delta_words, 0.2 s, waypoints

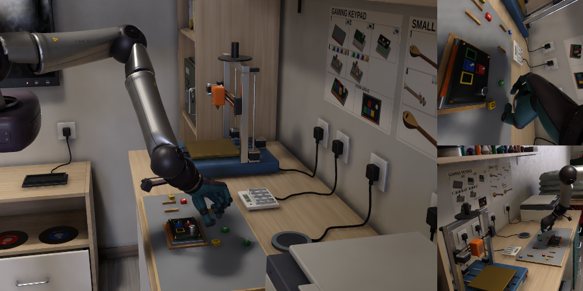R 1 595 1195, 42 89 -16, 36 0 93, 12, tips 18 28 106, 17 67 108, 7 44 74, -10 40 66, -22 39 59. Base. Camera 1441, 0 31 95, 100 0 0

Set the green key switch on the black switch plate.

R right 35 down 1 near 11 tipnear 1 cw 13 tipright 1 open 1i500500500m500500500l500500500 B500500500
